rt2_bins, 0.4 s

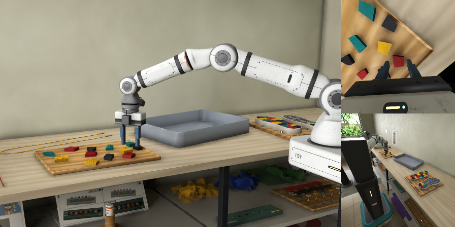R 605 -496 63, 1 0 -100, -67 74 0, 49. Base. Camera 1242 1019 492, -46 -87 -19, -88 47 1

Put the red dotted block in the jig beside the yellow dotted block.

0 128 128 104 128 128 128 142 128 128 128
